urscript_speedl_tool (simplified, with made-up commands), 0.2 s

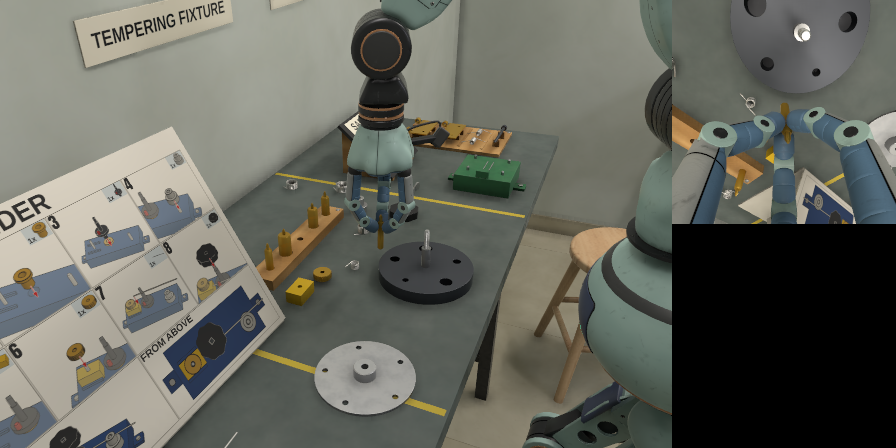R 50 402 721, 0 100 1, -18 1 -98, 4, tips 0 -8 146, 10 6 146, -10 6 146. Base. Camera 1357, -2 49 87, 100 4 0

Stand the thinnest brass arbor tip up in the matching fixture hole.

speedl(in_tool([0.126, 0.067, 0.090, 0.03, 0.00, 0.22]), a=5)
rq_move(255)
set_thumb([0.000, 0.000, 0.000])
set_index([0.000, 0.000, 0.000])
set_middle([0.000, 0.000, 0.000])
set_base([0.000, 0.000, 0.00])
